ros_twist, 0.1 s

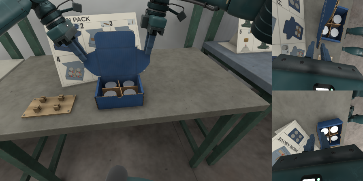R 581 -115 998, 0 18 -98, -100 0 0, 21. L 583 131 984, -1 -43 -90, -100 1 1, 21. Base. Head -7 40. Camera 113 -11 1193, 76 -10 -65, -13 -99 0

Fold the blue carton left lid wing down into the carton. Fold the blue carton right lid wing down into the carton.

right_twist: {linear: {x: -0.004, y: 0.009, z: -0.033}, angular: {x: 0.00, y: 0.00, z: 0.00}}
right_gripper: {position: 0.020}
left_twist: {linear: {x: -0.001, y: -0.011, z: -0.032}, angular: {x: 0.00, y: 0.00, z: 0.00}}
left_gripper: {position: 0.020}
cmd_vel: {linear: {x: 0.000, y: 0.000}, angular: {z: 0.00}}
head: {pan: 0.00, tilt: 0.00}
